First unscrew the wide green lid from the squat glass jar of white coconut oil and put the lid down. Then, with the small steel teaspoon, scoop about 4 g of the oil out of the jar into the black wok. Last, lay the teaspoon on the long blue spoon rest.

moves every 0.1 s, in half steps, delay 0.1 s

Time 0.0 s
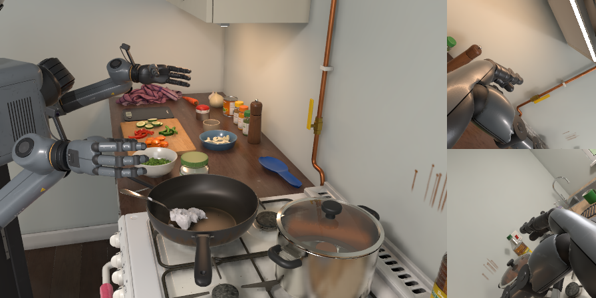C524 R457589443594504533533478408096t517487622i529606624m506607625r482607621e340653433 L458587593559495420420488442096t517513622i529394624m506393625r482393621e332626597

hold
R500496500 L500496500
R500484500e500484500 L500484500e500484500
R500466500e499466502 L500468500e500466500
R498454499e500456500 L498454499e500456500
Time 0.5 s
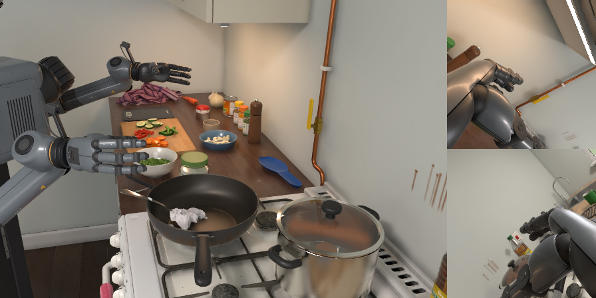C524 R457586443594504533533478408096t517487622i529606624m506607625r482607621e341651433 L458584593559495419420488442096t517513622i529394624m506393625r482393621e333624597

R498446499e507454498 L498446499e501452506
R500448500e507456498 L500448500e501452506
R500458500e500458500 L500458500e500458500
R500462500e497460500 L500460500e501460498
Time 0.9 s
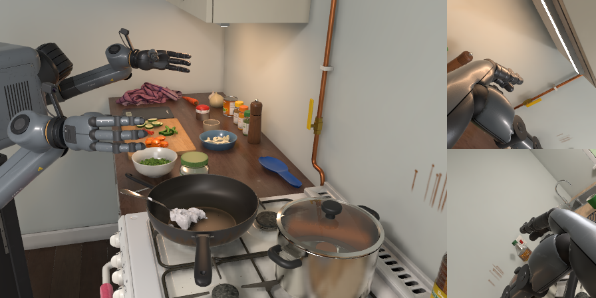C524 R457575442594504533533478408096t517487622i529606624m506607625r482607621e342642433 L458573593559495420420488442096t517513622i529394624m506393625r482393621e333614598

R500458500e500458500 L500458500e500460500
R500458500e500458500 L500458500e500458500
R500464500e497460500 L500462500e500460497
R500474500e489464504 L500474500e499468492
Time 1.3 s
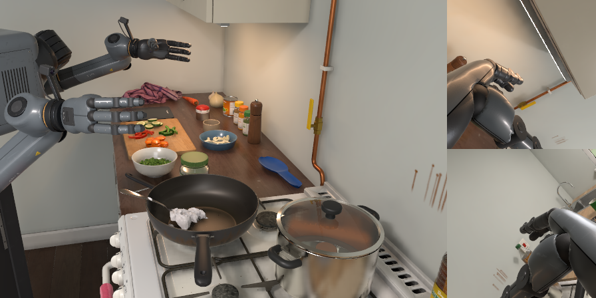C524 R457567442594504533533478408096t517487622i529606624m506607625r482607621e341632433 L458565593559495420420488442096t517513622i529394624m506393625r482393621e333605598

Re492480504 L500488500
hold
hold
hold
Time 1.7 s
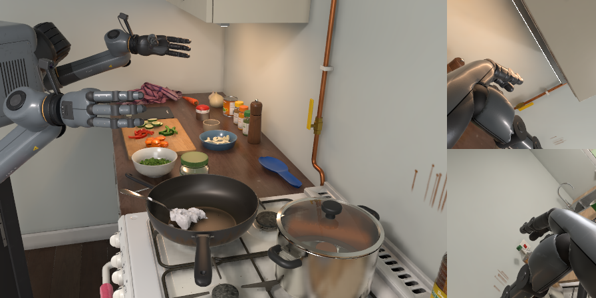C524 R457564442594504533533478408096t517487622i529606624m506607625r482607621e340628433 L458562593559495420420488442096t517513622i529394624m506393625r482393621e333601597

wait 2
Lr500502500
Lr502520501
Lr504551488
Lr505561459
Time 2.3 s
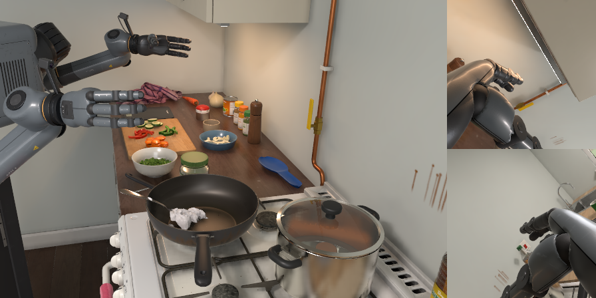C524 R457564443594504533533478408096t517487622i529606624m506607625r482607621e340628433 L458562593559495420420488442096t517513622i529394624m506393625r483407622e332601597

Lr503542450
hold
hold
Lr500500494
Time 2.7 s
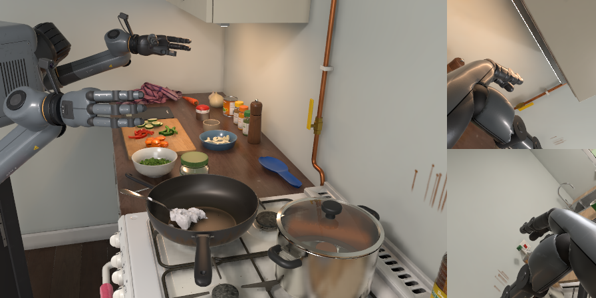C524 R457564443594504533533478408096t517487622i529606624m506607625r482607621e340628433 L458562593559495420420488442096t517513622i529394624m506393625r487461572e332601597

Lr500499495
Rt500497499i500504498m500502499
Rt500489495i501512494m500508496r500505498
Rt500482490i502520487m500513492r499511494
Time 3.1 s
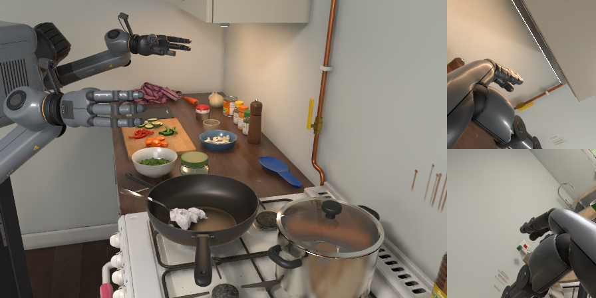C524 R457564443594504533533478408096t517486621i529607623m506608624r482607621e340628433 L458562593559495420420488442096t517513622i529394624m506393625r487460567e332601597

Rt500480486i502521485m500519486r498519487
Rm500513490
Ri501507493m500510492r499508493
Rm500505496r499507494
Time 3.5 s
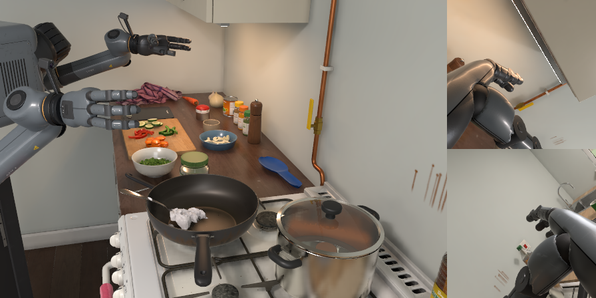C524 R457564443594504533533478408096t517465608i532628609m506627611r480625609e340628433 L458562593559495420420488442096t517513622i529394624m506393625r487460566e332601597

Rt500499499m500503497
L501500498496500502500
Rr500501499 L510506488474504507500e514518493
L521512475449506512500e518524491
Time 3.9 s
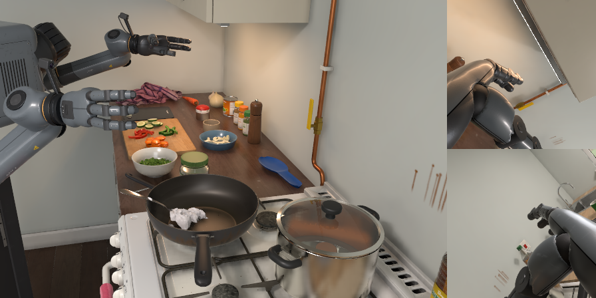C524 R457564443594504533533478408096t517464606i532630606m506631607r479631604e340628433 L459562593559493420420485442096t517513622i529394623m506393625r487460566e332600597

L527518473437506516500
L526520475438506518500
L524520478438504518500
L522520480439504520500
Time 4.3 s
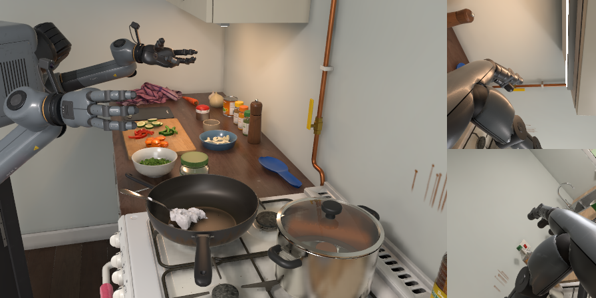C524 R457564442594504533533478408096t517463606i532630606m506631607r479631604e340628433 L464565588558464427421452461096t517513622i529394623m506393625r487460566e335604597

L523520482439504520500
L524522484439502520500
L526522485439502520500
L526522485439502520500e509490518
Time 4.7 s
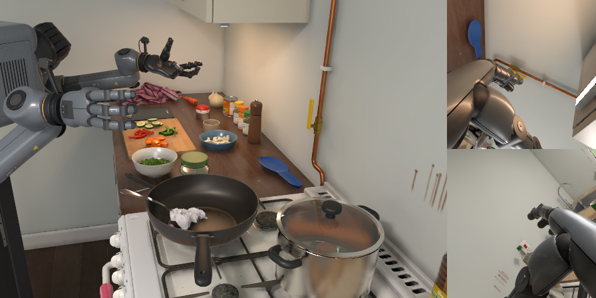C524 R457564443594504533533478408096t517463606i532630606m506631607r479631604e340628433 L469568585563445445428431487096t517513622i529394623m506393625r487460566e336603598

L524520486438500518500e510488519
L526520488438500521500e513492519
L527520489438500521500e517494520
L527518489439500520500
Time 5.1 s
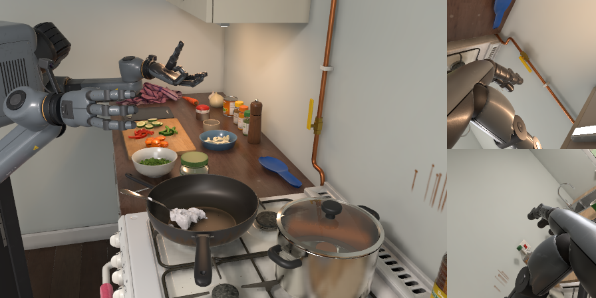C524 R457564442594504533533478408096t517463606i532630606m506631607r479631604e340628433 L476573583573435477441424527096t517513622i529394623m506393625r487460566e339602602

L529518487439498520500
L529518487439498520500
L530518486438498521500
L531518484438498521500
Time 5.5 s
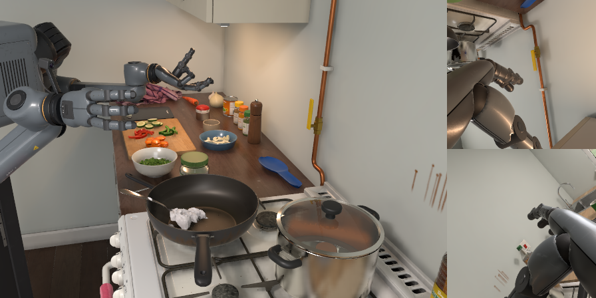C524 R457564443594504533533478408096t517463606i532630606m506631607r479631604e340628433 L482577581582443507452437561096t517513622i529394623m506393625r487460566e345602605

L531518484438498521500
L531516484440496522500
L529514480440496522500
L529516478440496522500
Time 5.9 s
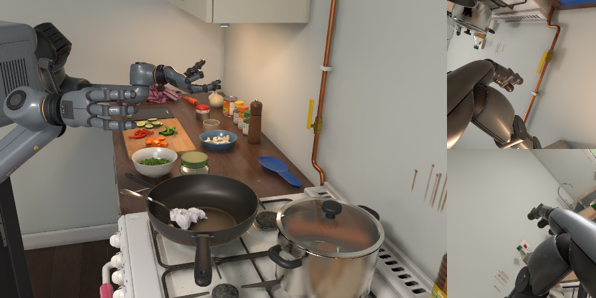C524 R457564443594504533533478408096t517463606i532630606m506631607r479631604e340628433 L489581579589463528458460581096t517513622i529394623m506393625r487460566e353603609

L531516476441494524500
L529516475441494527500
L526518472442494529500e551516498
L522518471443492531500e552520494
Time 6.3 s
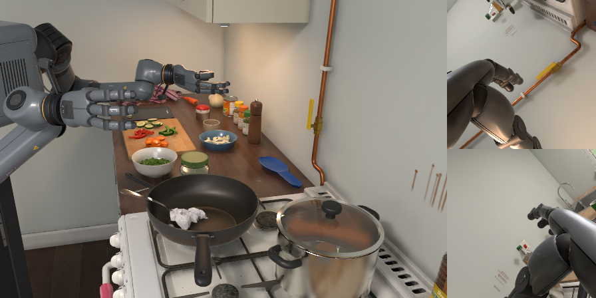C524 R457564442594504533533478408096t517463606i532630606m506631607r479631604e340628433 L496587574591501542458496591096t517513622i529394623m506393625r487460566e364605610

L518518469445490532500e553516492
L514520467446490533500
L508522465448490534500
L504524464449488539500
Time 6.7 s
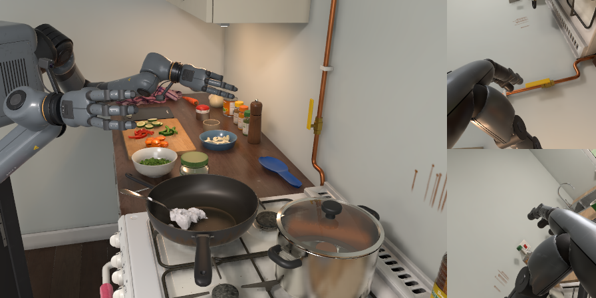C524 R457564442594504533533478408096t517463606i532630606m506631607r479631604e340628433 L500593567583541539450522584096t517513622i529394623m506393625r487460566e375609608

L497526463453486541500
L490530463453486544500
L481532461457486548500
L472534458460486550500
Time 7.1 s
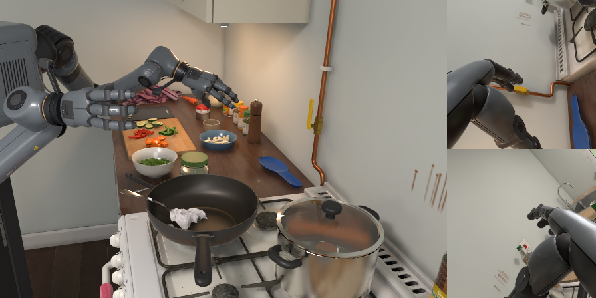C524 R457564442594504533533478408096t517463606i532630606m506631607r479631604e340628433 L498601558560576525433531567096t517513622i529394623m506393625r487460566e385613604

L462536458466488553500
L454536459469488555500
L445532457474490559500
L441528458478492557500
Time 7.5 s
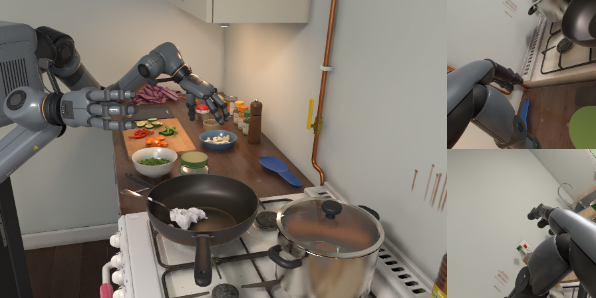C524 R457564443594504533533478408096t517463606i532630606m506631607r479631604e340628433 L487610548522597507417515554096t517513622i529394623m506393625r487460566e393614600

L461514475488496537500
L486504491
hold
hold
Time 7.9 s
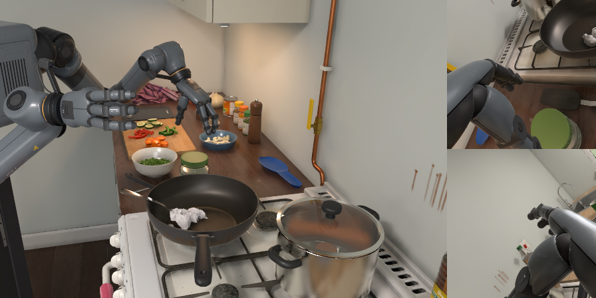C524 R457564442594504533533478408096t517463606i532630606m506631607r479631604e340628433 L480613543500600500414500551096t517513622i529394623m506393625r487460566e398615597

hold
hold
L503546503
L505590507
L505600507
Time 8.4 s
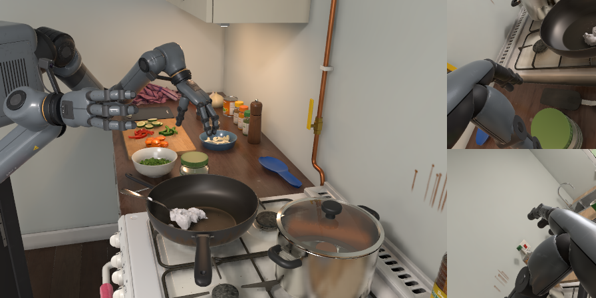C524 R457564442594504533533478408096t517463606i532630606m506631607r479631604e340628433 L480616544500600500414500552096t517513622i529394623m506393625r487460566e396616597

L503588505
L500574503
L500558500
L500534500
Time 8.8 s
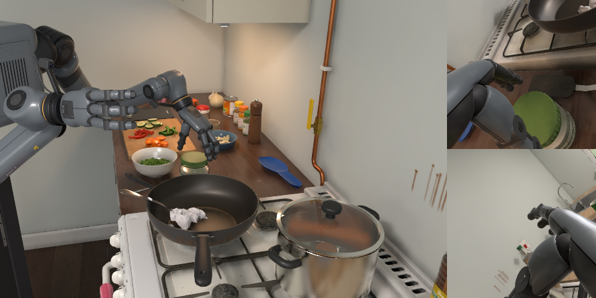C524 R457564443594504533533478408096t517463606i532630606m506631607r479631604e340628433 L481634545500600500414500552096t517513622i529394623m506393625r487460566e386619596

hold
hold
hold
Lt500495501i500504501m500505500
hold
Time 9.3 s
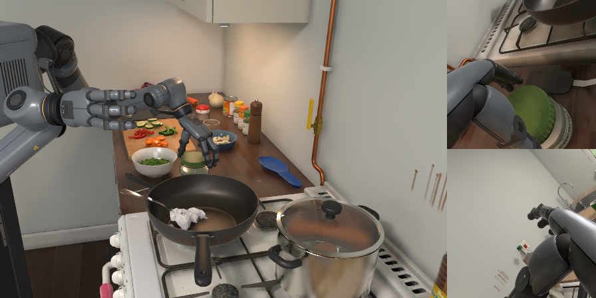C524 R457564443594504533533478408096t517463606i532630606m506631607r479631604e340628433 L481640545500600500414500552096t517513622i529394623m506393625r487460566e385619596

Lt500493502i500504501m500505500
Lt500498501i499506500m500505500
Lm500505500
Li500504500m500505500
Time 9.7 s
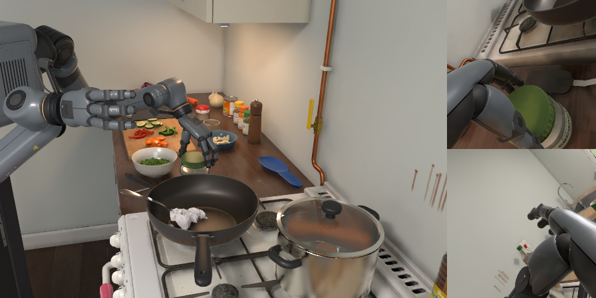C524 R457564443594504533533478408096t517463606i532630606m506631607r479631604e340628433 L481640545500600500414500552093t517509623i528400625m506399625r487460566e385619596

Li500505500m500505500
Li499505500m500505500
Li500505500m500505500
Li500505500m500505500
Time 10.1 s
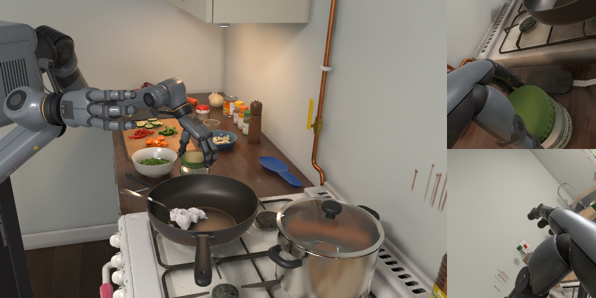C524 R457564442594504533533478408096t517463606i532630606m506631607r479631604e340628433 L481640545500600500414500551086t517510623i528407625m506406624r487460566e385619596

Li500505500m500505500
Li500500501m500505500
Lt500493502i500502500m500502500
L497500500t500480504i499508500m500506499r500500498
Lt501468503i499514499m500512498r500500497
Lt501466503i499517500m500515498r500500497
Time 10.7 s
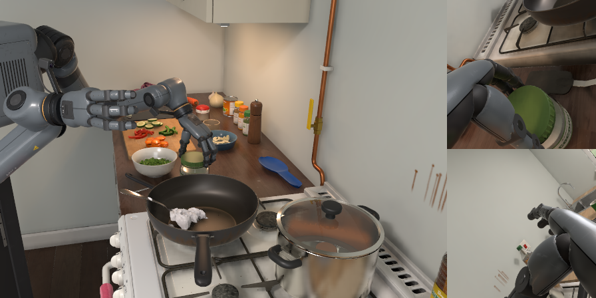C524 R457564442594504533533478408096t517463606i532630606m506631607r479631604e340628433 L481640545500600500414500552081t517508624i527410625m506411625r487460566e385619596

Lm500516498r500500497
Lt501469502r500500497
Lr500500497
Li499517499r500500497
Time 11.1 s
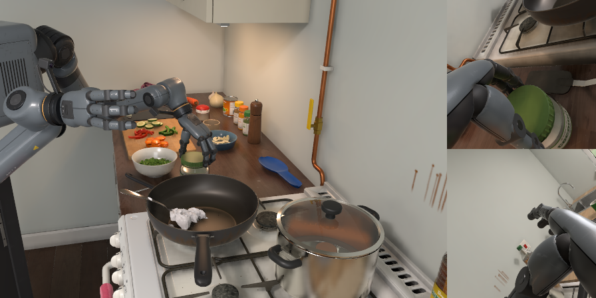C524 R457564443594504533533478408096t517463606i532630606m506631607r479631604e340628433 L481640545500600500414500551078t516505624i527410625m506411624r487460562e385619596

hold
Lr500499497
hold
L503500500
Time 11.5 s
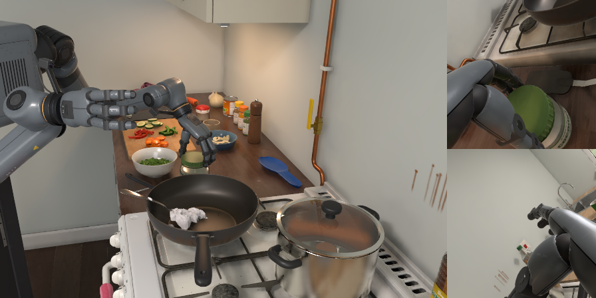C524 R457564443594504533533478408096t517463606i532630606m506631607r479631604e340628433 L481640545500600500414500551078t516505624i527410625m506410624r487459558e384619596

Lr500499499
hold
hold
R500496500 L501498498
R500486500e501488498 L501488498e500490497
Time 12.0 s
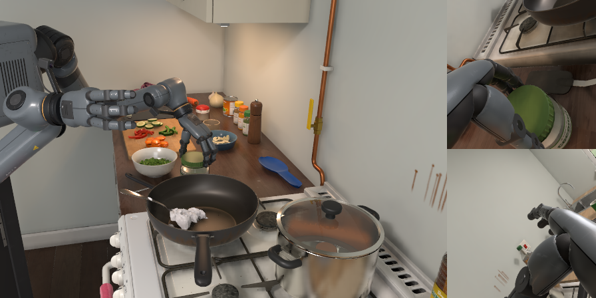C524 R457564442594504533533478408096t517463606i532630606m506631607r479631604e340628433 L481640545500600500414500551078t516505624i527411625m506411624r486458557e385619596

R500474500e500474500 L501474498e500474497
R498462499e500462500 L500456500e500462500
R497452500e504458498 L497442500t502470502i499518499r500499500e504456501
R497446500e507456498 L497440500e506456502
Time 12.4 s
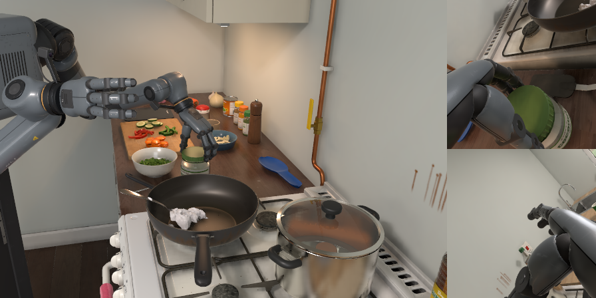C524 R458557442594504533533478408096t517463606i532630606m506631607r479631604e340623433 L481634545500600500414500552078t516505624i527410625m506410625r486458557e385615595

R497450500e506458499 L498446499e504456501
R498458499e500458500 L500454500e502458501
R498460499e498458499 L500456500e502458501
R498460499e500460500 L498456499e500458500
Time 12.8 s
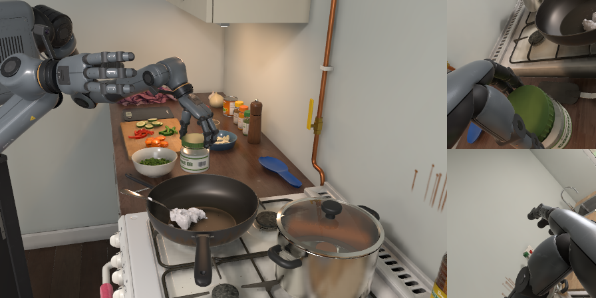C524 R457547443594504533533478408096t517463606i532630606m506631607r479631604e342613433 L481623545500600500414500551078t516505624i527410625m506410625r486457557e386605596

R497460500e499460502 L498456499e500460500
R498458499e500460500 L498454499e500460500
R498460499e497460500 L498456499e500460500
R498460499e497460500 L498456499e500458500
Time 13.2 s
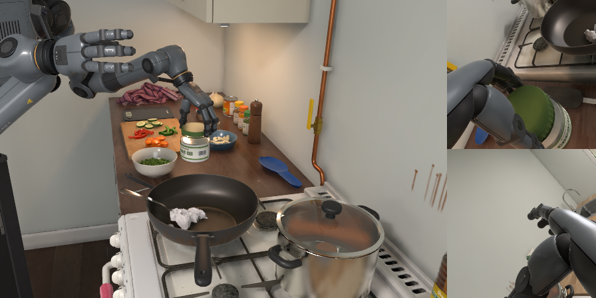C524 R457538442594504533533478408096t517463606i532630606m506631607r479631604e342604433 L481614545500600500414500551078t516505624i527410625m506410625r486457557e386596596

R497460500e500458500 L499456502t503471502e500458500
R497462500e497460500 L499458502e499458502
R497472500e490462502 L498470499e496460499
R498486499e492478504 L498484499e496478499
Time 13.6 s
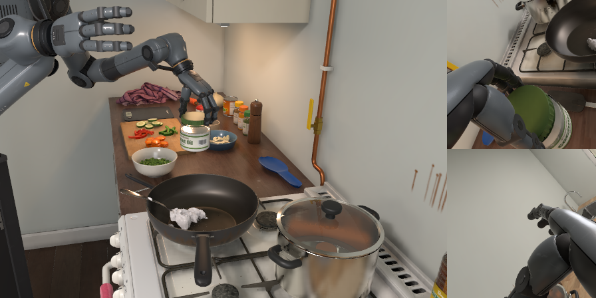C524 R457529443594504533533478408096t517463606i532630606m506631607r479631604e341595433 L481606545500600500414500552078t517505624i527411625m506411625r486457557e385587596

Re499494502
hold
hold
hold
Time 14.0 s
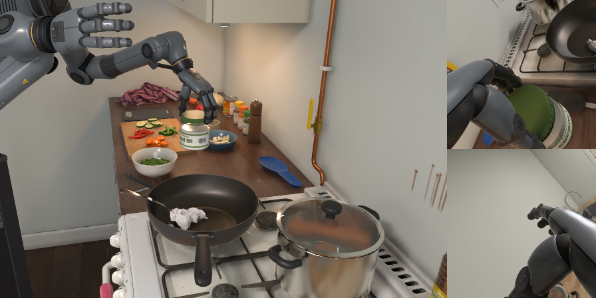C524 R457529442594504533533478408096t517463606i532630606m506631607r479631604e340592433 L481605545500600500414500551078t517505624i527411625m506411625r486457557e385584595

R497498500
hold
R498510499502490501500 L491488482500516500500
R500528497503478503500 L482478459500538500500
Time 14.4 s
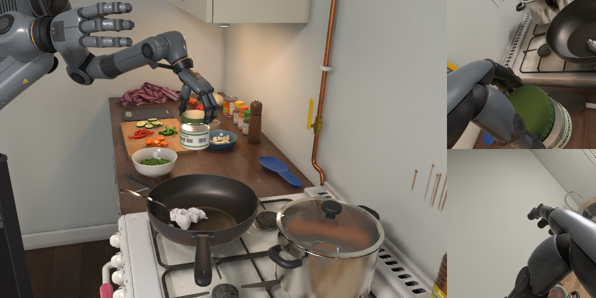C524 R457529443594504534534478408096t517463606i532630606m506631607r479631604e340592433 L481605544500600500415500553078t517505624i527411625m506411625r486457557e385584595

R498538493502470504500 L477472444500552500500
R495540493502468504500 L473472441500556500500
R497540495502470504500 L475474443500556500500
R498540496502470504500e464468436 L477474444499554502500
